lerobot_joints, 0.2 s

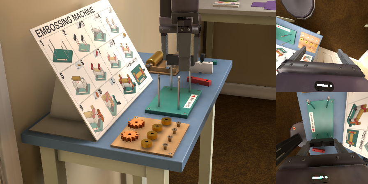R joints 106 3 -113 94 -64 16 -72, 422 56 120, -2 4 -100, 96 -29 -3, 79. L joints -19 125 13 105 -71 29 120, 433 420 243, 0 0 -100, 0 100 0, 110. Torso joints 729. Base. Camera 470 1179 484, 6 -92 -39, -100 -6 -2
{"right_j1.pos": 106.2, "right_j2.pos": 2.8, "right_j3.pos": -112.9, "right_j4.pos": 94.2, "right_j5.pos": -64.2, "right_j6.pos": 15.6, "right_j7.pos": -71.6, "right_grip.pos": 72, "left_j1.pos": -18.8, "left_j2.pos": 125.2, "left_j3.pos": 12.6, "left_j4.pos": 105.3, "left_j5.pos": -70.9, "left_j6.pos": 29.2, "left_j7.pos": 120.1, "left_grip.pos": 100, "t1.pos": 729.0, "forward.pos": 0.0, "left.pos": 0.0, "turn_left.pos": 0.0}

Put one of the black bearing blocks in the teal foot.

{"right_j1.pos": 105.8, "right_j2.pos": 2.7, "right_j3.pos": -113.3, "right_j4.pos": 94.0, "right_j5.pos": -64.0, "right_j6.pos": 15.1, "right_j7.pos": -71.8, "right_grip.pos": 67, "left_j1.pos": -18.8, "left_j2.pos": 125.3, "left_j3.pos": 12.6, "left_j4.pos": 105.2, "left_j5.pos": -70.8, "left_j6.pos": 29.2, "left_j7.pos": 120.1, "left_grip.pos": 100, "t1.pos": 729.0, "forward.pos": 0.0, "left.pos": 0.0, "turn_left.pos": 0.0}
